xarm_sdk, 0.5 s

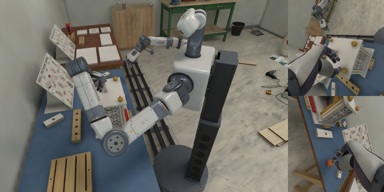R 526 -249 179, 33 -11 -94, 32 95 0, 0, tips 14 41 124, 17 53 126, 7 44 68, -10 41 60, -21 41 55. L 450 288 343, 18 0 -98, 0 100 0, 19, tips 15 -29 125, 23 -62 126, 6 -64 126, -10 -40 66, -22 -40 59. Base. Camera -43 874 895, 30 -72 -63, -93 -37 -1
right.set_servo_cartesian([526.2, -249.3, 179.1, -179.8, 20.4, 161.5])
right.set_gripper_position(0)
right.move_thumb(14.2, 41.4, 123.6)
right.move_index(17.1, 52.9, 125.6)
right.move_middle(6.5, 43.6, 67.9)
right.move_ring(-9.7, 41.5, 60.4)
right.move_little(-21.5, 40.7, 54.6)
left.set_servo_cartesian([450.2, 288.4, 343.1, 180.0, 10.2, 179.9])
left.set_gripper_position(167)
left.move_thumb(15.1, -29.1, 124.6)
left.move_index(23.4, -62.2, 125.7)
left.move_middle(6.1, -63.5, 125.5)
left.move_ring(-9.8, -39.9, 65.8)
left.move_little(-21.6, -39.5, 59.3)
base.move(0.0, 0.0, 0.0)

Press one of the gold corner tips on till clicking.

right.set_servo_cartesian([525.9, -249.2, 179.2, -179.9, 20.4, 161.5])
right.move_thumb(15.0, 45.1, 122.6)
right.move_index(17.8, 49.4, 124.4)
right.move_middle(6.5, 43.6, 68.0)
right.move_ring(-9.9, 41.2, 59.6)
right.move_little(-21.2, 40.7, 54.7)
left.set_servo_cartesian([490.2, 289.5, 317.2, 179.9, 0.2, 185.6])
left.set_gripper_position(79)
left.move_thumb(15.6, -35.7, 123.0)
left.move_index(23.4, -58.3, 124.7)
left.move_middle(6.1, -58.7, 124.5)
left.move_ring(-9.9, -40.4, 66.0)
left.move_little(-20.6, -39.5, 58.8)
base.move(0.1, 0.1, 0.0)
